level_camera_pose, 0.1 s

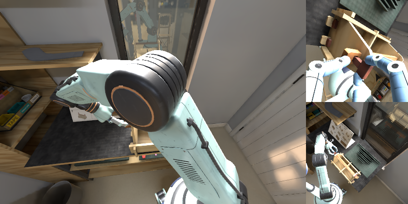R -142 444 307, 60 79 12, 79 -61 0, 33, tips 0 -23 147, 22 13 147, -21 13 147. Base. Camera 696, 0 72 70, 100 0 0
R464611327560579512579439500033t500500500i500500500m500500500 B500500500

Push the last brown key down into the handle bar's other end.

R465612327560579512579439500018i485496495m514496495
